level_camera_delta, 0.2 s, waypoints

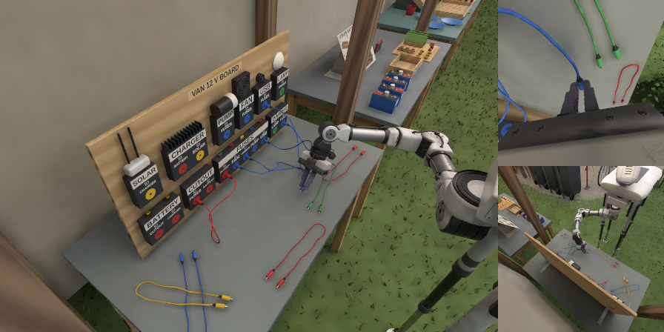R 205 869 819, -34 87 -36, 72 -1 -69, 11. Base. Camera 946, -1 68 73, 100 1 0

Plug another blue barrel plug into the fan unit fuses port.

R488480508500528501489
